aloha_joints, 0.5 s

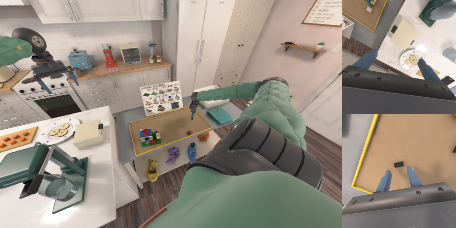R joints 12 83 -43 88 83 -58 -21, 550 -791 69, 0 0 -100, -42 91 0, 43. L joints 98 18 -89 76 -84 95 -122, 899 -36 533, 0 0 -100, 0 100 0, 110. Torso joints 862. Camera 123 -66 846, 52 -51 -69, -70 -71 0
[1.703, 0.312, -1.552, 1.319, -1.469, 1.653, -2.128, 1.00, 0.207, 1.450, -0.756, 1.543, 1.445, -1.015, -0.371, 0.39, 0.862]

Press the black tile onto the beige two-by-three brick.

[1.702, 0.311, -1.552, 1.317, -1.469, 1.653, -2.129, 1.00, 0.204, 1.388, -0.763, 1.485, 1.408, -1.000, -0.387, 0.39, 0.862]
